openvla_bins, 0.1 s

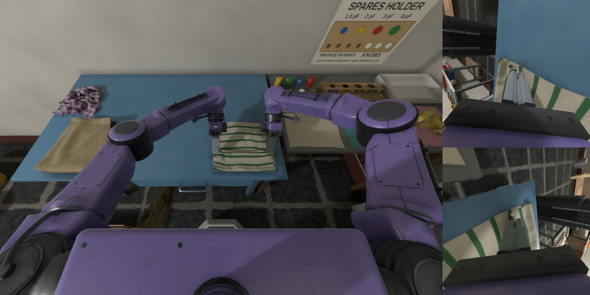R 207 10 686, 0 95 30, 0 30 -95, 3. L -23 9 687, 0 95 30, 1 -30 95, 3. Base. Head 0 60. Camera 1436, 0 -50 -87

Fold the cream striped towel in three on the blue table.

128 128 130 127 128 128 12 128 128 129 127 128 128 2 128 128 128 128 128
